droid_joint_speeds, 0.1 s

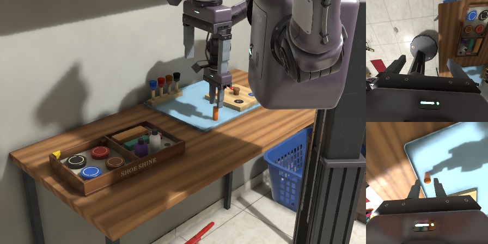R joints 80 124 -112 136 -63 -17 68, 171 -415 74, 0 0 -100, 49 -87 0, 35. L joints 162 43 -106 136 -75 60 -145, 271 130 418, 0 0 -100, 52 -85 0, 110. Torso joints 763. Base. Camera 366 1067 734, -5 -89 -44, -100 5 1

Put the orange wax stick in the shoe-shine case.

[-0.03, -0.16, -0.26, -0.16, 0.30, -0.11, -0.09, 0.68, 0.00, 0.00, 0.00, 0.00, 0.00, 0.00, 0.00, 0.00, -0.001, 0.000, 0.000, 0.00]
